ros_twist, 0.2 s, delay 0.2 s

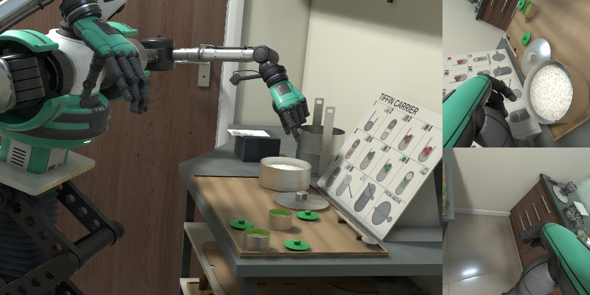R 327 -335 311, -1 0 -100, 98 -18 -1, 96, tips 15 -12 123, 21 106 124, 4 106 125, -13 107 122, -28 104 102. L 500 410 137, 33 20 -92, -49 87 1, 45, tips 15 -6 124, 15 -87 125, 6 -43 74, -10 -40 66, -21 -39 60. Base. Camera 838 -1458 535, -26 94 -23, 95 29 8

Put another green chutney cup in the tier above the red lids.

right_twist: {linear: {x: 0.000, y: 0.000, z: 0.000}, angular: {x: 0.00, y: 0.00, z: 0.00}}
right_gripper: {position: 0.096}
right_thumb: {thumb_x: 0.000, thumb_y: 0.000, thumb_z: 0.000}
right_index: {index_x: 0.000, index_y: 0.000, index_z: 0.000}
right_middle: {middle_x: 0.000, middle_y: 0.000, middle_z: 0.000}
right_ring: {ring_x: 0.000, ring_y: 0.000, ring_z: 0.000}
right_little: {little_x: 0.000, little_y: 0.000, little_z: 0.000}
left_twist: {linear: {x: 0.039, y: -0.235, z: -0.035}, angular: {x: -0.26, y: 0.34, z: 0.20}}
left_gripper: {position: 0.045}
left_thumb: {thumb_x: 0.000, thumb_y: 0.000, thumb_z: 0.000}
left_index: {index_x: 0.000, index_y: 0.000, index_z: 0.000}
left_middle: {middle_x: 0.000, middle_y: 0.000, middle_z: 0.000}
left_ring: {ring_x: 0.000, ring_y: 0.000, ring_z: 0.000}
left_little: {little_x: 0.000, little_y: 0.000, little_z: 0.000}
cmd_vel: {linear: {x: 0.000, y: 0.000}, angular: {z: 0.00}}
